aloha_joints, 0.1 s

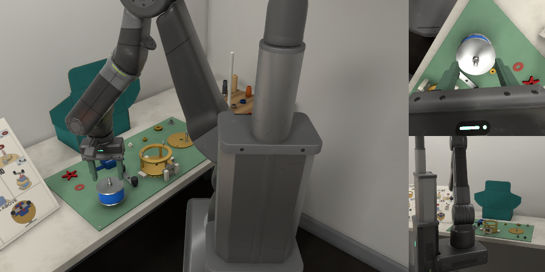R joints -78 33 107 0 41 74, 207 364 92, 1 0 -100, -7 100 0, 63. Torso joints 419. Base. Camera -548 95 703, 85 -1 -53, 0 -100 2
[-1.356, 0.570, 1.864, -0.008, 0.707, 1.294, 0.58, 0.419, 0.000, 0.000, 0.000]

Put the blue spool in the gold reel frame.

[-1.355, 0.586, 1.874, -0.009, 0.680, 1.294, 0.30, 0.419, 0.000, 0.000, 0.000]
